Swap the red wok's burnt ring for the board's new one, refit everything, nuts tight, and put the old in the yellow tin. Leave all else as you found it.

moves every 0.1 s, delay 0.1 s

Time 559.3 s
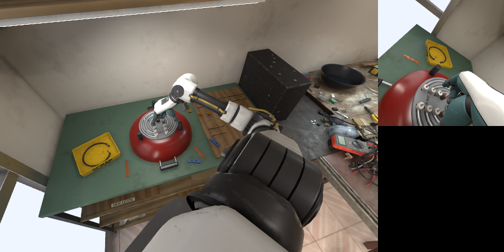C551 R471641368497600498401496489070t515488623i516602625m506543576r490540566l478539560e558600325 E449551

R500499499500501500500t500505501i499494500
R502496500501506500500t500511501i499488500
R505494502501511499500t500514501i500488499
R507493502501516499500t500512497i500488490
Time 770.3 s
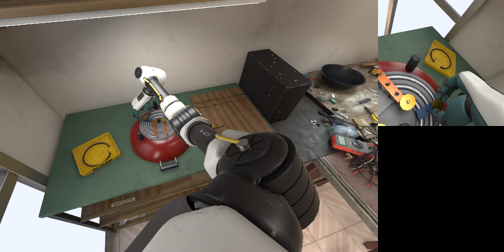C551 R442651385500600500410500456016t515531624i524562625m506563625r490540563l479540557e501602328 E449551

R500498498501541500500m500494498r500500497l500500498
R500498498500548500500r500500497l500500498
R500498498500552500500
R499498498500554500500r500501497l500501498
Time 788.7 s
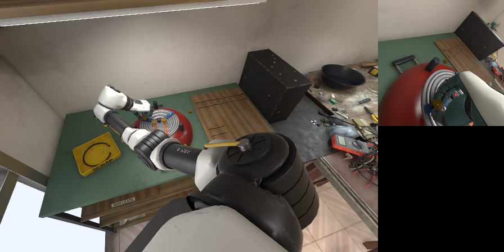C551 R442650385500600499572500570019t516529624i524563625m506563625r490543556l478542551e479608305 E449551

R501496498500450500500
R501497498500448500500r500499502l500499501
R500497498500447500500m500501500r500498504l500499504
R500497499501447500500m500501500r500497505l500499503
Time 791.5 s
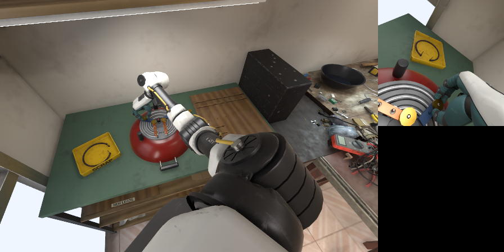C551 R442651385501600500400501492015t515531624i524561625m506563625r490540563l479540557e508610323 E449551

R500498499501548500500t502519494i498490497m499491497r500500497l500500498
R500498499500550500500t506522492i497490496m499489495r500500497l500500498
R500498500500550500500t506520493m499489495r500500497l500500498
R500498500501550500500t505518494i498492497m500490496l500501498
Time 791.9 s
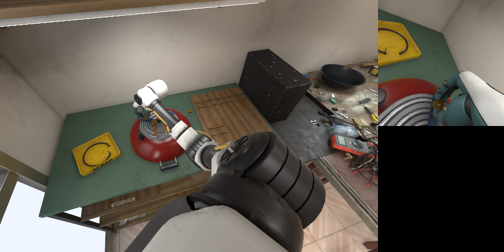C551 R442651385500600499417501556015t515532624i524560625m506563625r490540560l479540554e510620312 E449551

R501498499501550500500r500501497l500501498
R501498499501550500500l500501498
R501498499500551499500t504519494m499489495l500501498
R501498499500550499500t504521493i498490497m499487495r500501499
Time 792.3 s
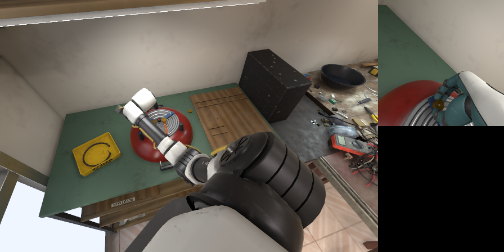C551 R442651385500600499473500596015t514532624i524560625m507564625r490541557l478541552e499622302 E449551

R501498499500542499500t505523491i498489496m498485493
R502498499501533499500t506524491r499502499
R502498498501520499500m499484493
R501497498
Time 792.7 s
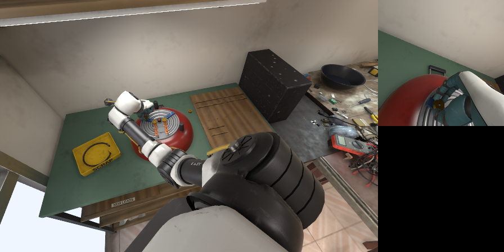C551 R442651385500600500519500598014t512533624i525559625m505564625r490543556l478542551e490618301 E449551

hold
Rt509524491
hold
hold
R500498499500509501500
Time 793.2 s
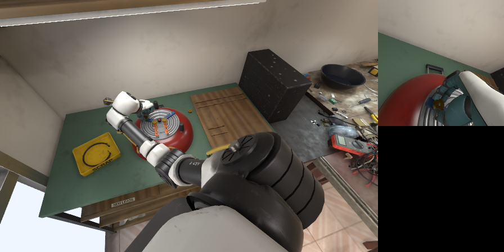C551 R442651385501600500520500598014t513532624i525559625m506564625r490543556l478542551e489618301 E449551

R500498499500518501500t510524490
R500498499500522500500
R500498498500521499500
R500497498500514500500
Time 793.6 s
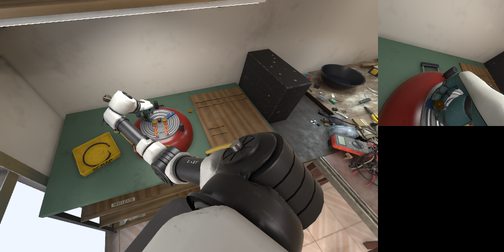C551 R442651385500600500541500591014t512533623i525559625m506564625r490543556l478542551e484614303 E449551

Rt511524491i496490496m499484492
hold
hold
Rt506513496i499494498m500491497
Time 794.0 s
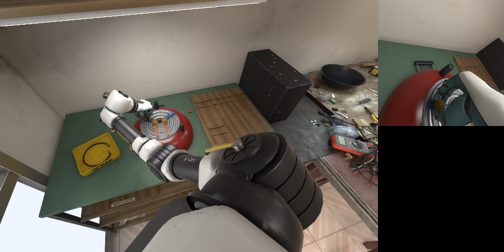C551 R442651385500600500549500587014t512533624i524559625m506564625r490543556l478542551e483613303 E449551

Rt500501500i501500500m501500500
Rt500498500i501502500m500502500
Rt500496500i500504500m500504500
Rt502492500i500509500m500507500r500499502l500499501
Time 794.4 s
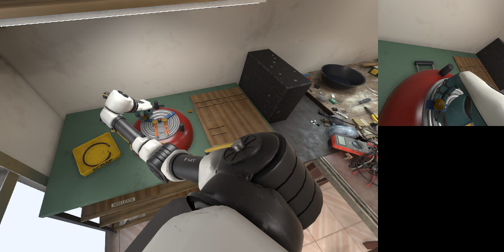C551 R442651385500600500549500587020t512530624i525562625m506568625r490543556l478542551e483613303 E449551

Rt502493500i500510500m500507500r501497503l500500503
Rt502496500i499507500m500501500r500499505l500499504
Ri499502500r500499504
R500494499500499500500l501498505
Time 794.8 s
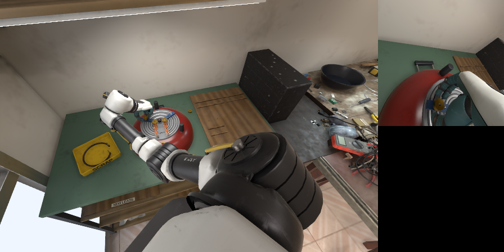C551 R442651385500600500549500587033t514524624i524571625m506572625r490541561l478541555e483613303 E449551

R501486499r500500502l501498503
R502477499500496500500t501500501r500500502l501499503
R504471501500492500500r500500502
R511475506500488500500r500500502
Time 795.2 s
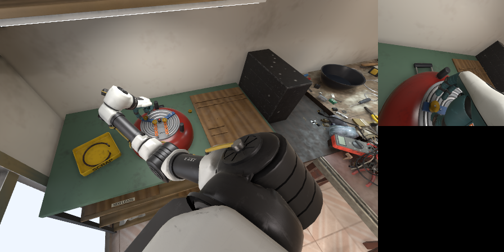C551 R443643385500600500544500590032t515523625i524571625m506571625r490541563l479539559e483613304 E449551

R521484512500487500500r500500502
R533493520500485500500r500500502
R541497526500482500500
R545498528500481500500
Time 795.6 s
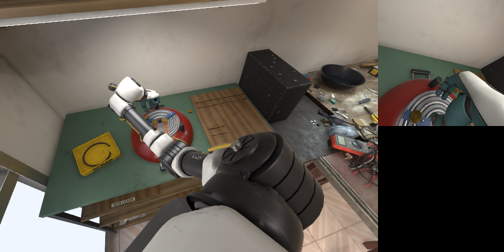C551 R454640393500600499524501597032t515523625i524571625m506571625r490540566l479539559e496617310 E449551

R546498529501481500500
R545498529501481500500
R545498528500480500500
R544501527500480500500
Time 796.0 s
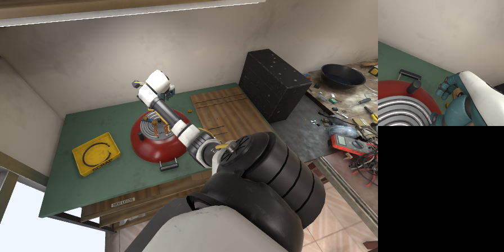C551 R472640406501600500496500600032t515523625i524571625m506571625r490540566l479539559e519616319 E449551

R541507526500481500500
R537517523500481500500
R532527520500481501500
R528536517501481501500
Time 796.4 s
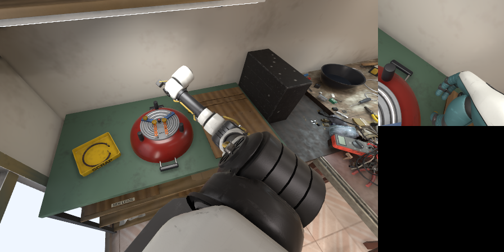C551 R487647416501600499469501595032t515524625i524571625m506571625r490540566l479539559e537609325 E449551

R526542516501481501500
R524543514500481500500
R523542514500482500500
R517535510501485500500
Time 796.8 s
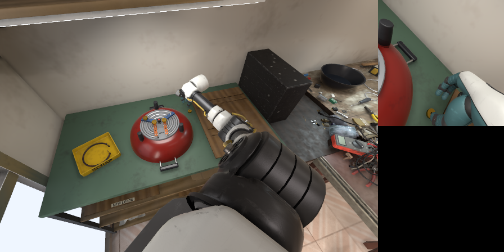C551 R497664423500600499446501584032t515524625i524571625m506571625r490540566l479539559e538606328 E449551

R510527505501489500500
R504515501501493500500
hold
R499499497
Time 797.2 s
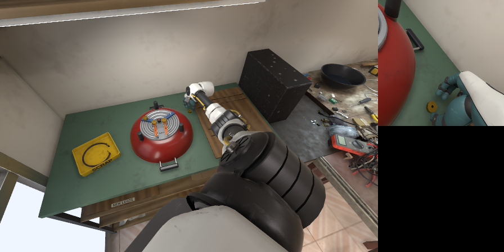C551 R500673425500600500437500577032t515524625i524571625m506571625r490540566l479539559e533604331 E449551

hold
hold
hold
R500498498
R500501499
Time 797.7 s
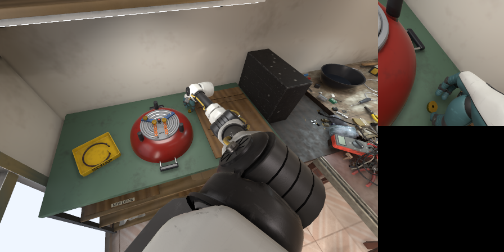C551 R500673425500600500437500577032t515524625i524571625m506571625r490540566l479539559e533604331 E449551

R500508499
R500513499
R499513499500499500500
R500509498
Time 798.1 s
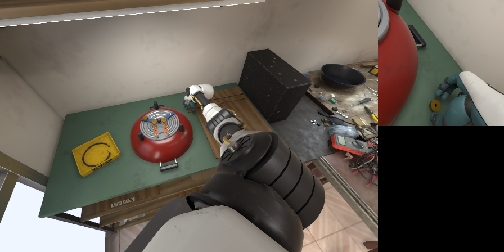C551 R500678425500600500436500577032t515524625i524571625m506571625r490540566l479539559e527602333 E449551

hold
hold
hold
R500497497
hold
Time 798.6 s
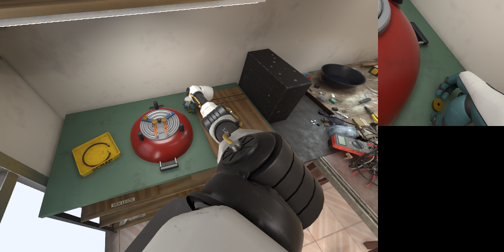C551 R500679425500600500436500577032t515523625i524571625m506571625r490540566l479539559e525601333 E449551

hold
R499496496
hold
hold
hold
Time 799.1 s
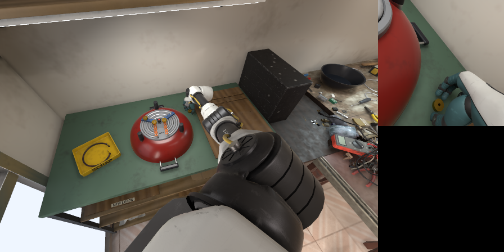C551 R500679425500600500436500577032t515523625i524571625m506571625r490540566l479539559e526602333 E449551

hold
Rt500506500i499489501m500489500
hold
Rt500506500i500494500m500494500
Rt500501499i500497499
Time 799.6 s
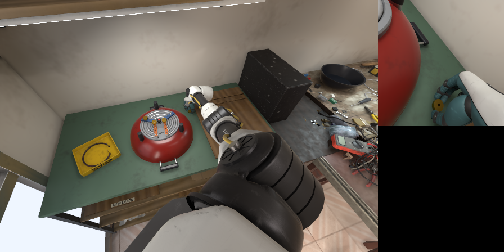C551 R500679425500600500436500577019t515528625i524562626m506562626r490540566l479539559e526602333 E449551

Rt500506498i500496498m500498498
Rt501510497i499494498m500495497r500500497l500501498
Rt501513497i499493499m500494498l501500497
Rt501512497r500500497l501500497
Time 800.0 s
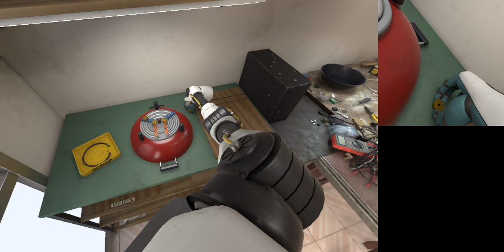C551 R500679425500600500436500577017t515529624i524560626m506562625r490541563l479539557e526602333 E449551

Ri499494498r500500497l501501498
Rl501500498
Rr500500497l500500498
hold
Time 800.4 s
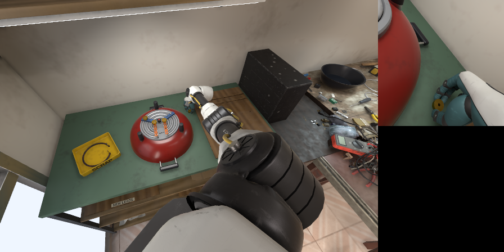C551 R500679425500600500436500577016t515529624i524560626m506562625r490540560l479540554e526602333 E449551

Rr500501497l500500498
hold
Rr500501498l500501498
R500496497
R500489497500499500500
R500480496500497500500r499501499l500501499
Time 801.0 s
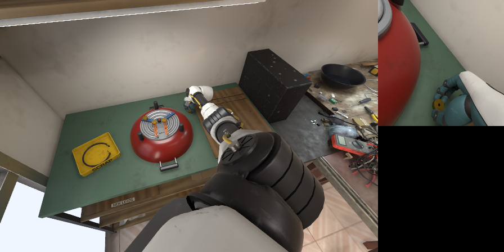C551 R500678425500600500436500577016t515529624i524560626m506562625r490541557l478541552e527603332 E449551

R497472493500491500500
R493468489500485500500
R491468487500481500500
R490469486500480500500
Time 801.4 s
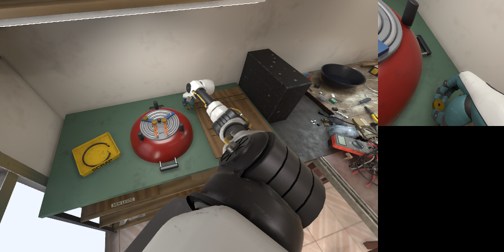C551 R497667422500600500423500564016t515529624i524560626m506562625r490542556l478541551e536603331 E449551

R490470487500480500500
R490470487500480500500
R491470487499480500500
R490470487499479500500
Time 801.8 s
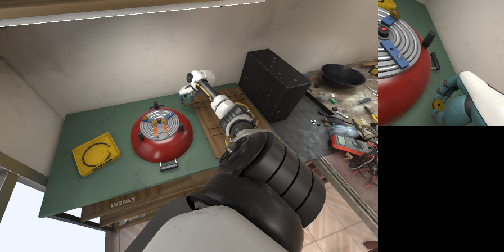C551 R494656417501600500408500540016t515529624i524560626m506562625r490542556l478541551e540599333 E449551

R490471487500479500500
R489472486500480501500
R489475485499480500500
R488477484499480500500
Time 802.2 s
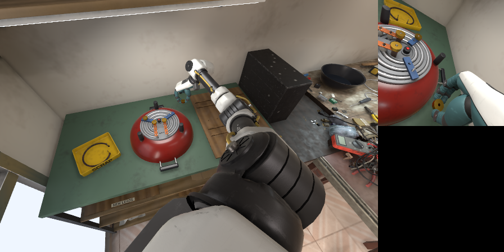C551 R489645412500600500401500512016t515529624i524560626m506562625r490542556l478541551e539595336 E449551

R485482481500480500500
R484486479500480500500
R483491478500480500500
R482494477499480500500
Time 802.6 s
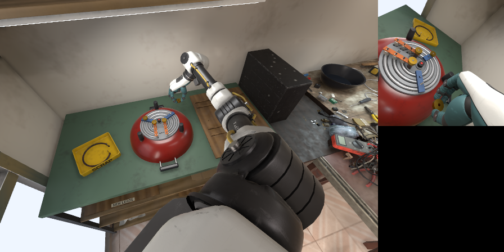C551 R483640405500600501401501483016t515529624i524560626m506562625r490542556l478541551e535595337 E449551

R480497476499480500500
R480498476500480500500
R484501479500481500500
R489505483500483500500
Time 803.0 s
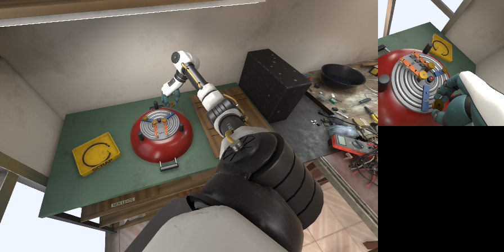C551 R476640396500600501410500456016t515529624i524560626m506562625r490542556l478541551e527597336 E449551

R494511490500486500500
R498514496500488500500
R500510498499492500500
R500503498
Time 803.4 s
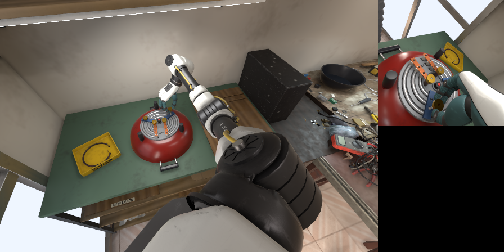C551 R474645394500600500419500442016t515529624i524560626m506562625r490542556l478541551e520596337 E449551

Rt502511497m500494497r500501499
hold
hold
hold
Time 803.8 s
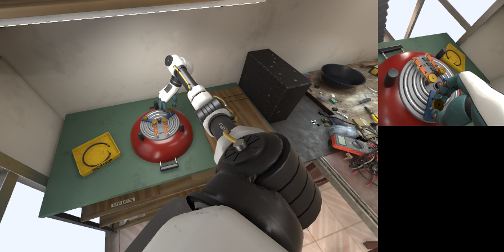C551 R474646394500600500419500441016t516529624i524560626m506561625r490543556l478541551e519596337 E449551

hold
R500498499
R501499499
hold
hold
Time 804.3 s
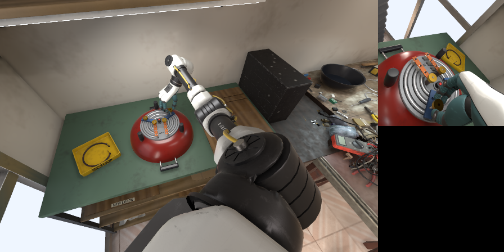C551 R474646394500600500419500442016t516529624i524560626m506561625r490543556l478541551e519596337 E449551

R500497498
hold
R500499498501497500500
R501502497501492500500
R501504497501490500500
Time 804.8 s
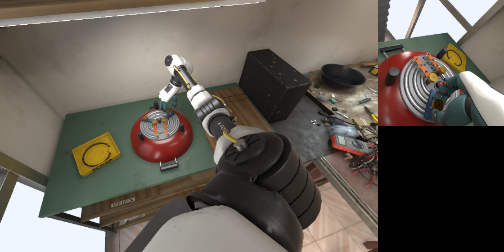C551 R474647394500600500422500438016t516529624i524560626m506561625r490543556l478541551e517595337 E449551

R500505497
R500504498
hold
hold
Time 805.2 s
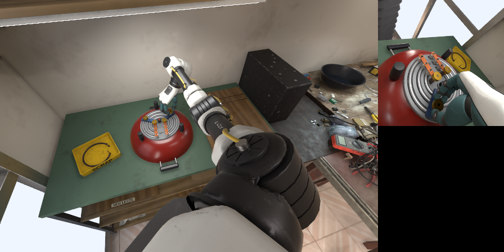C551 R475649394500600501425500434016t516529624i524560626m506561625r490543556l478541551e515594337 E449551

hold
R501501498
R500504498500501500500
R500503498500505500500
R500500498500512500500
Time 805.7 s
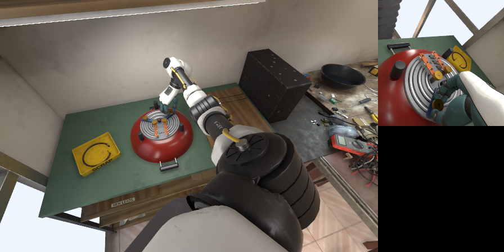C551 R474650394500600500424500435016t516529624i524560626m506561625r490543556l478541551e515595337 E449551

R501498498501525500500
R501498498501536500500t500511497i498493498m500496499
R501498498500542500500
R500498498500545500500
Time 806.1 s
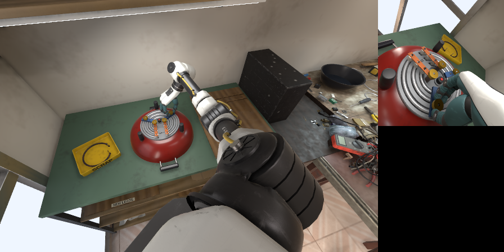C551 R475651394501600501406501467016t515530624i524560626m506561625r490543556l478541551e532603332 E449551

R500498498500548501500
R500498498500547501500
R500498499500547501500
R499499499501547500500
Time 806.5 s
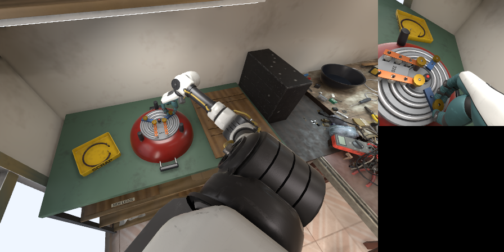C551 R474651394501600500405501530016t514530624i524560626m506562625r490543556l478541551e546608324 E449551

R500498498501549500500
R500498499501551500500
R500499499500554499500t504510497m500493497
R500499499500557499500
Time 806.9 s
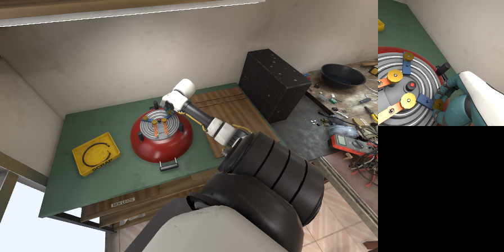C551 R474651394500600500445500584016t514530624i524560626m506562626r490543556l478541551e539618314 E449551

R500498499500558499500
R500498498500559499500
R500498498500559499500
R500498498500558499500
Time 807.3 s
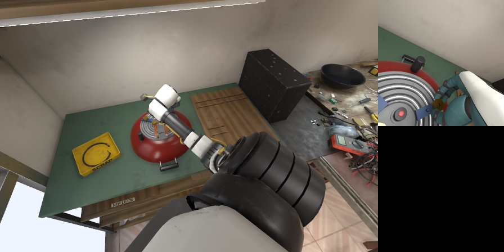C551 R475651394499600499522501597016t515530624i524561626m506562625r490543556l478541551e516622309 E449551

R500498498500558499500
R499498498499557499500
R499498498499556499500
R499498497499553499500
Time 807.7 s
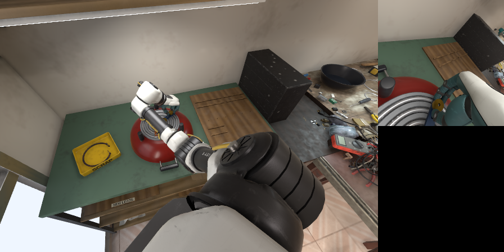C551 R475651395498600500585501552016t515529624i524560626m506561625r490543556l478541551e496612316 E449551

R499498497499547499500
R499498497499539499500
R499497497499524499500
hold
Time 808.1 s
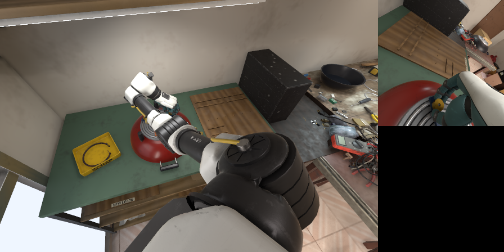C551 R475651394500600500600500494016t515530624i524560626m506561625r490543556l478541551e486597324 E449551

R499497497500502500500
hold
hold
R499496498499496500500t501506499i499496499m500497499
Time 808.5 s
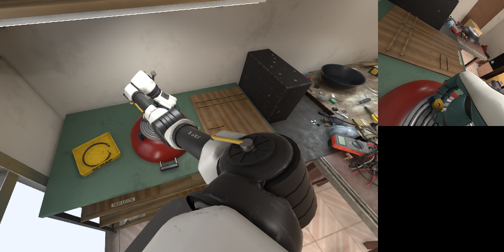C551 R475651394500600500600500490016t516530624i524560626m506561625r490543556l478541551e486597324 E449551

R499494498499490500500t500501500i500499500m500499500
R499494498500477500500t500498500i500502500m500502500
R499494498500465501500t499496500i500503500m500504500
R500495498500456500500t499495500i500504499m500503499
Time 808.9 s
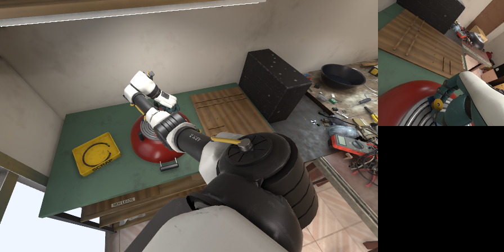C551 R475650394500600499599500512020t516528624i524563626m506564626r490543556l478541551e491606320 E449551

R501496498500450500500t500498500
R501497499500445500500
R501496499500443500500i499503500m500502500r500499502l500499501
R500496499501442500500r500498506l501498505
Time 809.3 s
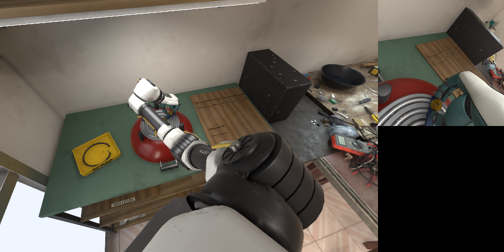C551 R475649394500600499568501574026t515525624i524566625m506567625r490543556l478541551e507619312 E449551

R500497498501442500500r500499505l500499504
R500498498500442500500r500499503l500499503
R500498499500441500500r500498504l500500502
R500498499500443501500
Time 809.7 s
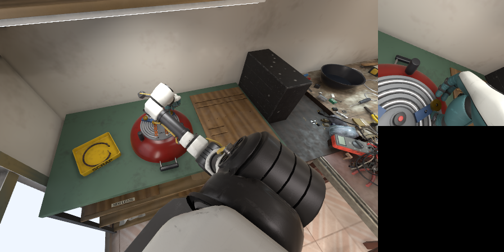C551 R475649394501600499492501600028t515525624i523569625m506568625r490541561l478540555e530621312 E449551

R499498499499444501500l501500502
R499498499499445501500r500500502
R499498499499450501500r500501501l501500502
R500499500500454501500r500501501
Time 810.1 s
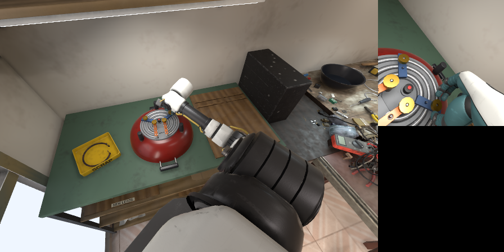C551 R474649394502600500424501565028t515525624i523569625m506568625r490539565l479539558e546611321 E449551

R500499500500456501500
R501499500499456500500l500500501
R500499500499456500500
R500500500499454500500
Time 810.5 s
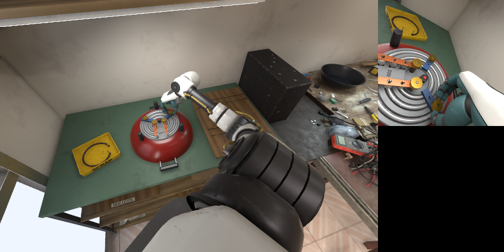C551 R475649394501600501400501509028t515525624i523569625m506568625r490540566l479540559e541604329 E449551

R499500499500452500500
R499500499500454501500
R499500498500460500500
R500499497500472500500
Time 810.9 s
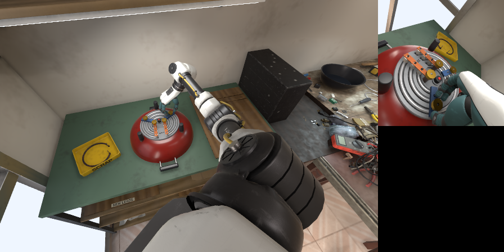C551 R475650394500600501414500448028t515525624i523569625m506568625r490540566l479540559e519597336 E449551

hold
R502497498500496499500
hold
hold
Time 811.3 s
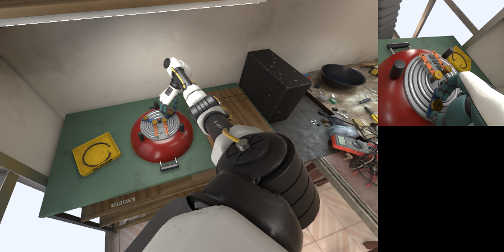C551 R475650394500600500426500433028t515525624i523569625m506568625r490540566l479540559e513593338 E449551

R500499497
hold
hold
Rt500504500i500495500m500495500
